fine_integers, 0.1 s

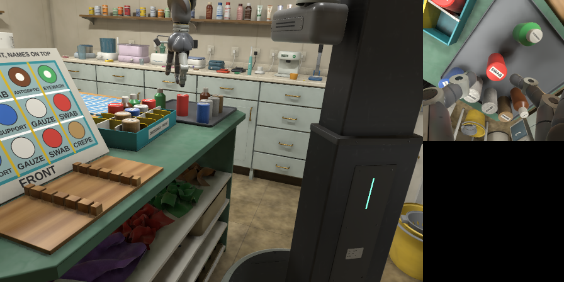R 481 399 951, 0 0 -100, 99 11 0, 55, tips 0 -41 175, 30 124 158, 0 38 178, -30 124 157. Base. Camera -705 506 1109, 93 -19 -33, -19 -98 5
48133,39929,95142,21008,23345,60,5542,0,-4078,17520,3034,12416,15754,0,3794,17774,-3034,12446,15727,0,0,0

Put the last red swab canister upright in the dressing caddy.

49068,38626,93926,21144,23243,-5,5583,0,-4079,17525,3034,12463,15721,0,3809,17770,-3034,12393,15745,-1,1,1
